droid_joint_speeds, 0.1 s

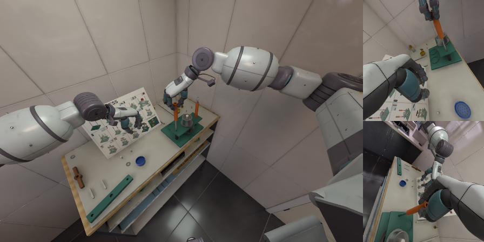R joints 88 54 -76 111 101 -61 -45, 611 -119 1143, 20 2 -98, -6 100 1, 10, tips 21 41 153, 34 71 154, 9 73 154. L joints 74 54 -73 117 63 -58 20, 612 118 1031, -1 1 -100, -72 69 2, 25, tips 22 -35 153, 34 -80 155, 9 -80 155. Torso joints 557. Base. Head -15 46. Camera 122 -21 1539, 67 -18 -72, -26 -97 0

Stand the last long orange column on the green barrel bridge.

[-0.17, 0.02, -0.20, -0.03, -0.13, 0.26, -0.13, 1.00, 0.000, 0.000, 0.000, 0.000, 0.000, 0.000, 0.000, 0.000, 0.000, -0.01, 0.00, 0.00, 0.00, 0.00, 0.01, 0.00, 0.79, 0.000, 0.000, 0.000, 0.000, 0.000, 0.000, 0.000, 0.000, 0.000, 0.003, 0.000, 0.000, 0.00, 0.00, 0.00]
